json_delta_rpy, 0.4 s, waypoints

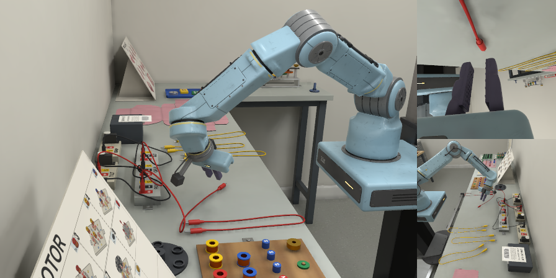R 555 93 60, -36 -42 -83, 76 -65 0, 18. Base. Camera 711 1104 511, -14 -93 -33, -99 14 2

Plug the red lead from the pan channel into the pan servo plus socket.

{"arm": {"position": {"x": -25.4, "y": -25.4, "z": -42.8}, "rotation": {"roll": 0.0, "pitch": 0.0, "yaw": 0.5}}, "base": {"forward": 0.0, "left": 0.1, "turn_left": 0.0}}
